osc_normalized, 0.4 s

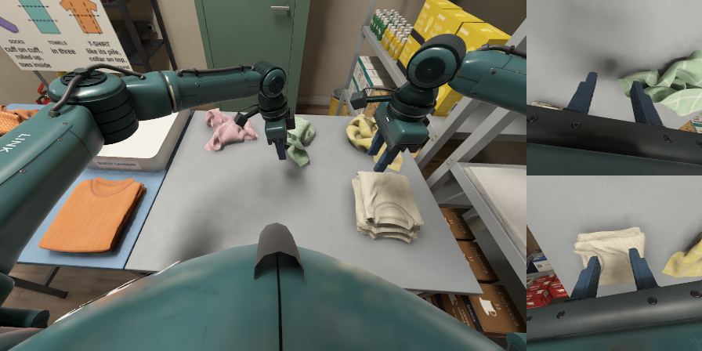R 449 -234 1002, 0 0 -100, 100 1 0, 40. L 549 -27 926, 4 -21 -98, 100 0 4, 47. Base. Head 3 51. Camera 105 4 1351, 63 3 -78, 5 -100 0

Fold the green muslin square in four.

[-0.010, -0.006, 0.007, 0.000, 0.000, 0.000, 0.27, 0.093, -0.214, -0.150, -0.049, -0.015, -0.004, 0.20, 0.000, 0.000, 0.000, 0.000, 0.000]
